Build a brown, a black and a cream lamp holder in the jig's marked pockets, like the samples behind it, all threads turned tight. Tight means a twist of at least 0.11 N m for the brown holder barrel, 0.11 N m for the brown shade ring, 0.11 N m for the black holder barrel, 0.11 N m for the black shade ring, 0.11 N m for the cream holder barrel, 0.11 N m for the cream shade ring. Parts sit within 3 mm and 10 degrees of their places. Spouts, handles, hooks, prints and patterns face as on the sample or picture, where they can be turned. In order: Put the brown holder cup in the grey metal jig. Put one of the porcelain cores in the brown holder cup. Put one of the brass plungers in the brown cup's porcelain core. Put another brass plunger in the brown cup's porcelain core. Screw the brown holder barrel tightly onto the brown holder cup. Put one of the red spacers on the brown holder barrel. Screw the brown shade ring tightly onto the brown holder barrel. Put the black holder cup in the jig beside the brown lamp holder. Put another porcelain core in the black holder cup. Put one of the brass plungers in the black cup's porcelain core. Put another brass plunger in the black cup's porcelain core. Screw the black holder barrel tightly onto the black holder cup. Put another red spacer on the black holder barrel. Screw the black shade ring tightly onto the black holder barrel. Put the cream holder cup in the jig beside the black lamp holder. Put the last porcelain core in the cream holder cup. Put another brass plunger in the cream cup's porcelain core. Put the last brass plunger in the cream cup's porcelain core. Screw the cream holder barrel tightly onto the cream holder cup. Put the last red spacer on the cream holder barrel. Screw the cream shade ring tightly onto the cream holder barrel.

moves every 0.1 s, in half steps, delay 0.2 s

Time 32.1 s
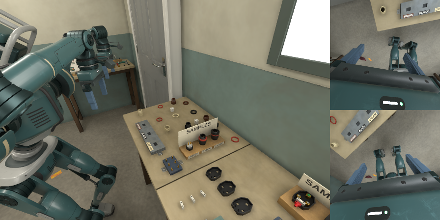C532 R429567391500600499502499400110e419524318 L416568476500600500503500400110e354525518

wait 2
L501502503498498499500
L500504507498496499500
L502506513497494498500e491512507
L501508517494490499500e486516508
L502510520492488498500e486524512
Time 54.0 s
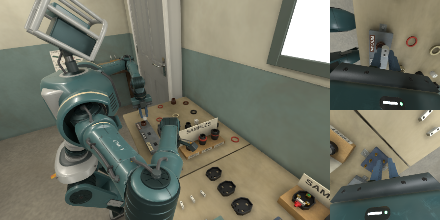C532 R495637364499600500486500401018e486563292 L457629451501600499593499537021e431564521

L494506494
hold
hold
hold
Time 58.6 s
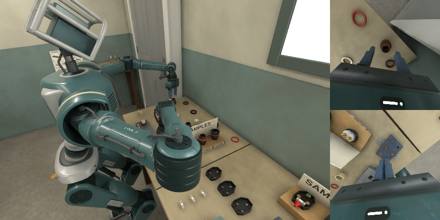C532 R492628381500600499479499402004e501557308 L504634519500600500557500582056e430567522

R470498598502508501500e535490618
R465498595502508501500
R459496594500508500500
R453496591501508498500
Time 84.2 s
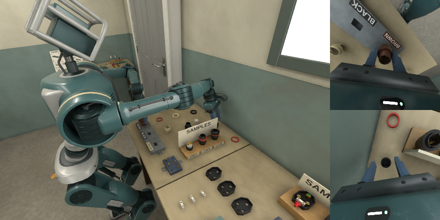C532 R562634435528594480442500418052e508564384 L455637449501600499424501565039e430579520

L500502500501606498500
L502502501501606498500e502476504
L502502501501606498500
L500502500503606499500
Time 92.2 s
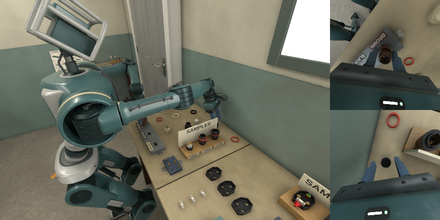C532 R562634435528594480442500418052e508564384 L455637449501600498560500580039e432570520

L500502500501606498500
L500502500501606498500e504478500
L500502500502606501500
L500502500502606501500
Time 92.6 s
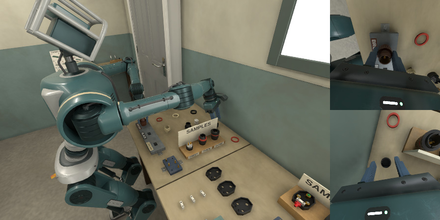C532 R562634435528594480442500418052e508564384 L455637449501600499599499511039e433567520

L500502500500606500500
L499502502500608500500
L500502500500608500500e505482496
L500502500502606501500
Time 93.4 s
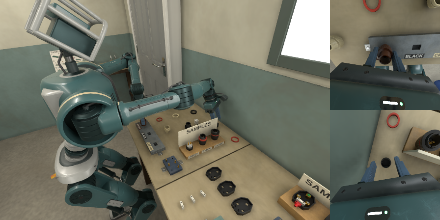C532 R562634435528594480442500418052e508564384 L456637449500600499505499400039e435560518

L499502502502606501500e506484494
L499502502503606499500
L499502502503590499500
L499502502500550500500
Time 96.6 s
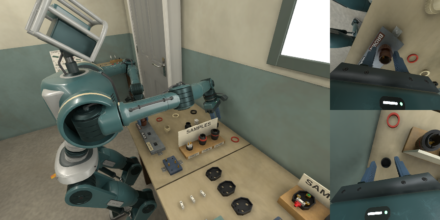C532 R562634435528594480442500418052e508564384 L455637449502600499557500582048e432570520

L502500501499394502500e498512499
L500500500500396500500
L500500500500396500500
L501500498498394499500
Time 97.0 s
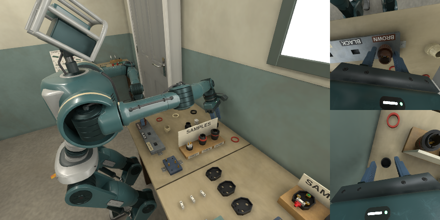C532 R562634435528594480442500418052e508564384 L456637449502600499482501598048e431574521

L500500500498398499500
L500500500500432500500
L500500500500474500500
L500500500500496500500
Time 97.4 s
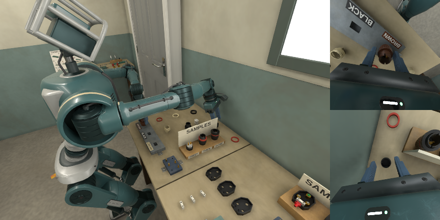C532 R562634435528594480442500418052e508564384 L455637449502600500419502559048e430579520

L500500500500500500487
hold
L500500500
hold
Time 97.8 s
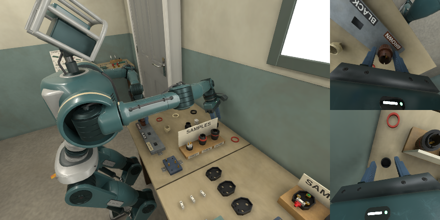C532 R562634435528594480442500418052e508564384 L456637449502600500416502554043e430580520

L500500500500502500500
L500500500500534500500e502488501
L500500500500576500500
L500502500502596501500
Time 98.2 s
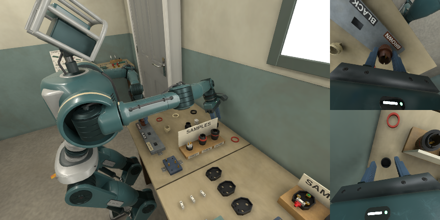C532 R562634435528594480442500418052e508564384 L455637449502600500418502558039e430580520

L500502500503600499500e506480501
L500502500501602498500
L500502500500602500500
L500502500502602501500
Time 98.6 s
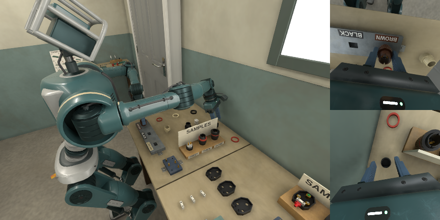C532 R562634435528594480442500418052e508564384 L455637449502600499477501597039e431575520

L500502500503600499500e507476500
L500502500501600498500
L500502500501602498500
L500502500503602499500
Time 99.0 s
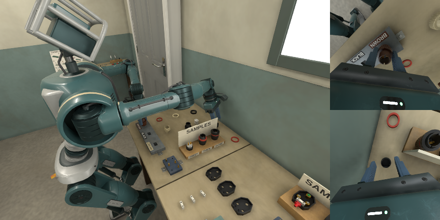C532 R562634435528594480442500418052e508564384 L455637449502600498551500586039e432571521

L500502500503602499500
L500502500502600501500
L500502500502600501500e508482495
L500502500500602500500
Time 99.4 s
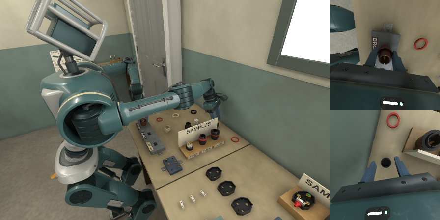C532 R562634435528594480442500418052e508564384 L455637449502600498597499525039e433568520

L500502500500602500500
L500502500501602498500
Re502500501 L500502500501600498500e508480495
L500502500500586500500
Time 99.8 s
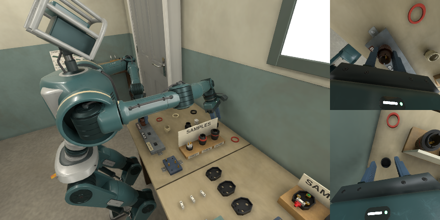C532 R562634435528594480442500418052e508564384 L455638449501600498587499451039e433565520

L500502500500568500500
L500502500500556500500
L500502500501556498500
L499502502503556499500
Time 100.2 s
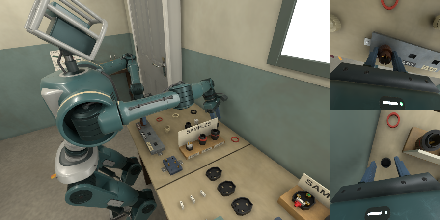C532 R562634435528594480442500418052e508564384 L455638449501600498544498410039e435561519

L499500502502554501500
L499500502500536500500
L500500500500516500500
hold
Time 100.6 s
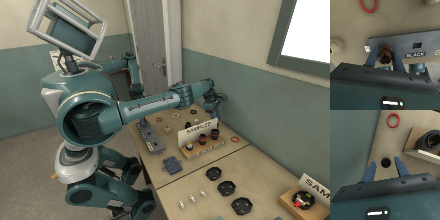C532 R562634435528594480442500418052e508564384 L455638449501600499506499400039e435560519

hold
L499500502500500500511
hold
L500500500
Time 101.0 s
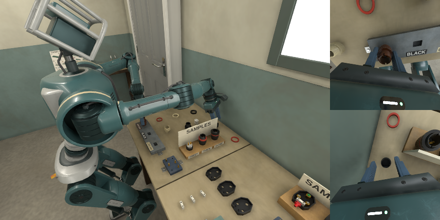C532 R562634435528594480442500418052e508564384 L456638449501600499503499400039e435560519

hold
L500492500500500500506
L500474500
L503452502500498500500
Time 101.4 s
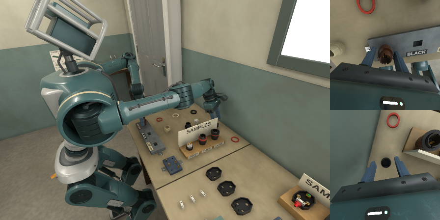C532 R562634435528594480442500418052e508564384 L455638449501600499503499400054e435560519

L512430507500492500500e486452501
L527438521500486500500
L551480539502480501500
L570522551502474501500
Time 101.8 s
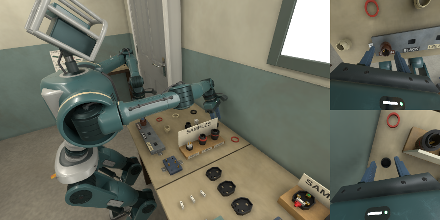C532 R562634435528594480442500418052e508564384 L458626450501600499507499400056e433553519

L573546553500474500500
L565554548500476500500
L549556538500478500500
L534550525501484498500
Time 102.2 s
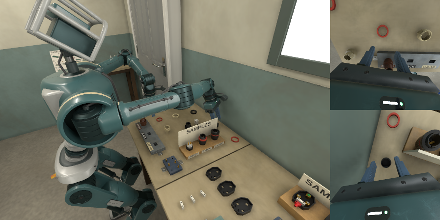C532 R562634435528594480442500418052e508564384 L472631462500600499526499403056e430555521

L520540514501490498500
L508528507500494500500
hold
L500502500
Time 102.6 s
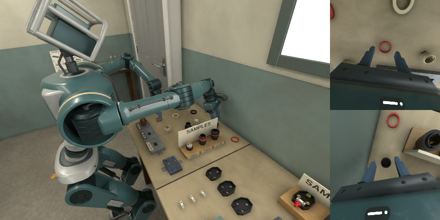C532 R562634435528594480442500418052e508564384 L478641467500600500536500407056e432561521

L501500498501500498500
hold
hold
L500510500e504498498
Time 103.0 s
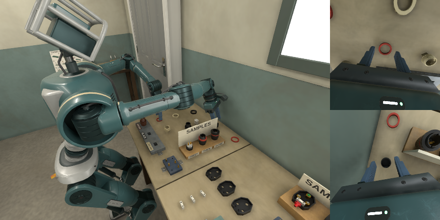C532 R562634435528594480442500418052e508564384 L478642467501600500536500407056e432562521

L501522498500498500500
L501522498
L500516500
L500508500
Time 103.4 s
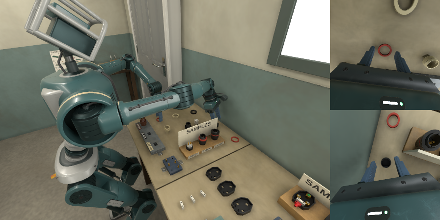C532 R562634435528594480442500418052e508564384 L479645466501600500537500407056e433562520

hold
hold
L500500500500500500476
hold
hold
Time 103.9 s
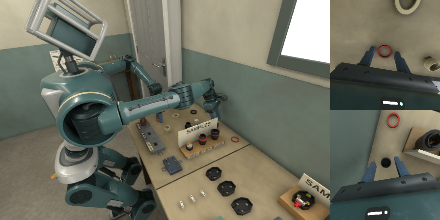C532 R562634435528594480442500418052e508564384 L479647466500600500537500407056e433564520

hold
hold
hold
L500496500
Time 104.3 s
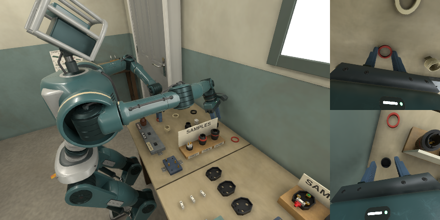C532 R562634435528594480442500418052e508564384 L479647466500600500537500407039e433564520

L500480500500496500504
L498460499500492500500
L491438495500486500500
L484424488500482500500
L468424476500480500500
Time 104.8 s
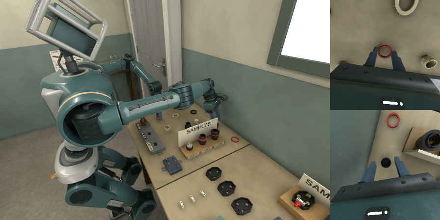C532 R562634435528594480442500418052e508564384 L478642466501600500540500408039e433562520

L450436463499478502500
L437460453499478502500e497470498
L432484450500478500500
L437498453500482500500
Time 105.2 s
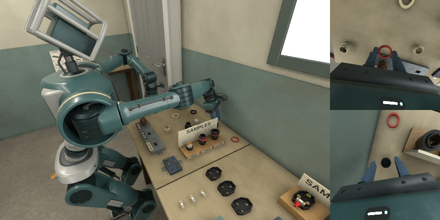C532 R562634435528594480442500418052e508564384 L472626461501600499554499416039e430554522

L450504463499486502500
L466512475499490502500
L481514484
L491508492500498500500
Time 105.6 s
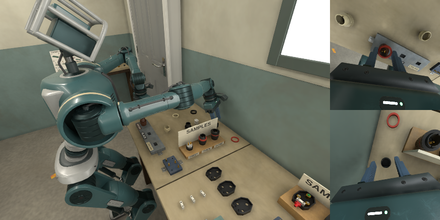C532 R562634435528594480442500418052e508564384 L458624451501600499565499424039e432551520

hold
hold
hold
L502504501
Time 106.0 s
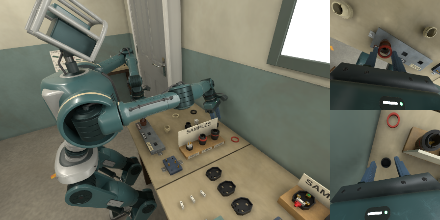C532 R562634435528594480442500418052e508564384 L455626449501600499567499426039e434552519

L503508502
L502508504
L502508501
L500510500
L500510500
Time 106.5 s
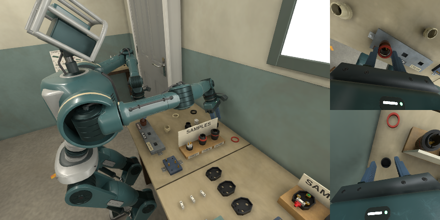C532 R562634435528594480442500418052e508564384 L456627449501600499567499426039e434553519

L500510500
L500512500
L500512500
L500510500
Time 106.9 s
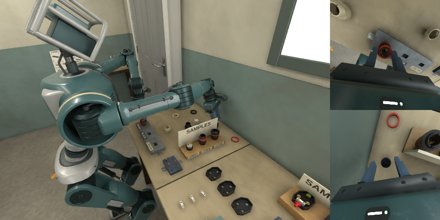C532 R562634435528594480442500418052e508564384 L456629449501600499567499426039e434555519

L500510500
L500510500
L500510500
L500510500
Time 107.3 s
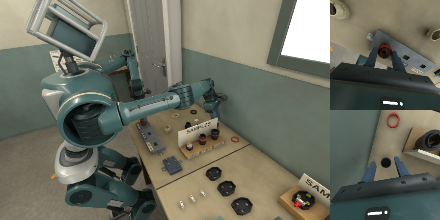C532 R562634435528594480442500418052e508564384 L456632449501600499567499426039e434556519

L500508500
L500506500
hold
hold
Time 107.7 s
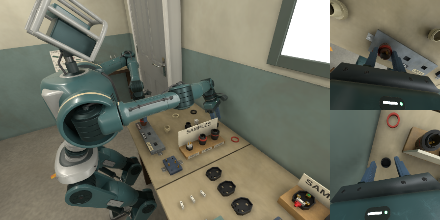C532 R562634435528594480442500418052e508564384 L456633449501600500567499426039e435557518

L500500500500500500500
hold
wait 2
L500500500500500500511
hold
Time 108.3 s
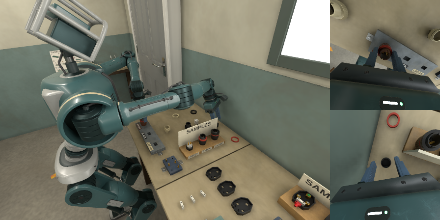C532 R562634435528594480442500418052e508564384 L456633449501600500567499426039e435557518

hold
hold
L500494500500500500510
L500478500
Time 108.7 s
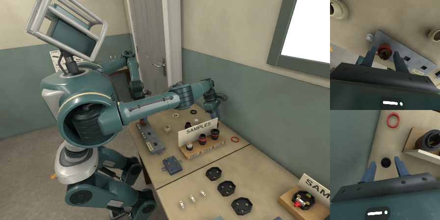C532 R562634435528594480442500418052e508564384 L456633449501600500567499426050e435557518

L511468509498498499500
L536472533501492498500
L559484553505488496500
L570500562506486494500
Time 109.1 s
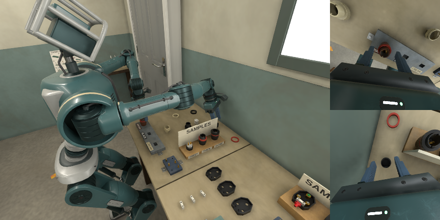C532 R562634435528594480442500418052e508564384 L457629450501600499567499426060e433555519

L576508568506484494500
L577512571506484494500e492502505
L575514570506484494500
L576514568506484494500
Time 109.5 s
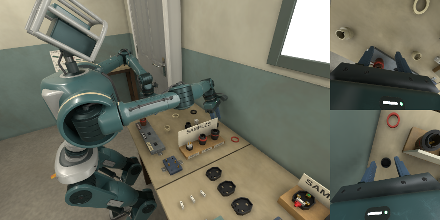C532 R562634435528594480442500418052e508564384 L471628463504600503575499434060e429555522

L576514568508484495500
L576512568508486495500
L576512568508486495500
L574512567508484495500e526508483
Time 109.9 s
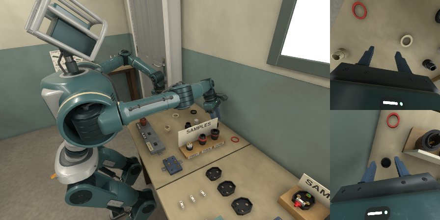C532 R562634435528594480442500418052e508564384 L488631479507599509582500443060e430556522

L576512568508484495500e528504480
L576512568508484495500
L574512567508484495500
L573512566508486495500
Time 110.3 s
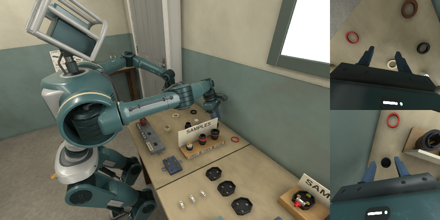C532 R562634435528594480442500418052e508564384 L505634495508599515588500453060e436558518

L570514562508488495500
L558516551506488497500
L545516538505490496500
L531516523
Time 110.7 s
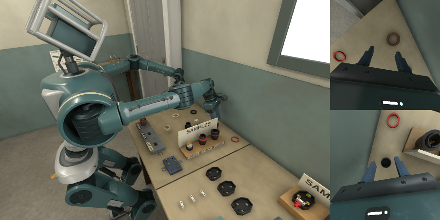C532 R562634435528594480442500418052e508564384 L520637510508597521593500464060e444563511

L517514510501498498500
L507508504
hold
L500500500
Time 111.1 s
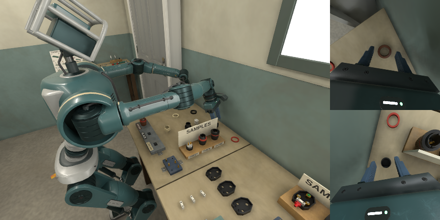C532 R562634435528594480442500418052e508564384 L527641516508597524595500468060e450568504

hold
L501504498
L499516497503500499500
L498524499
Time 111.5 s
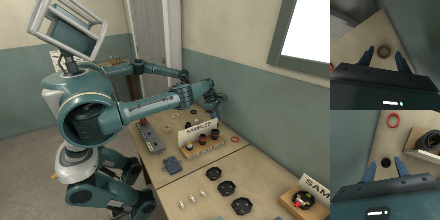C532 R562634435528594480442500418052e508564384 L527641517508597524595500468060e450568504

L500522500
L500514500
hold
L500502500
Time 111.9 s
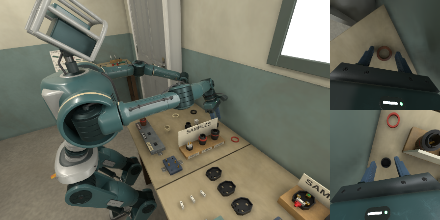C532 R562634435528594480442500418052e508564384 L527646516509596525595500468060e450570503

L500502500500500500476
hold
hold
hold
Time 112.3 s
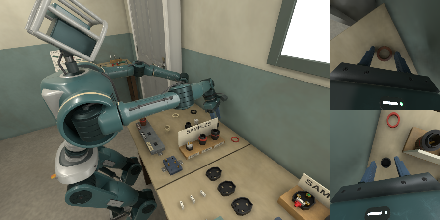C532 R562634435528594480442500418052e508564384 L527646516509596525595500468051e451571503

hold
hold
L500498500500498500492
L498484499500494500500
L494468494500490500500
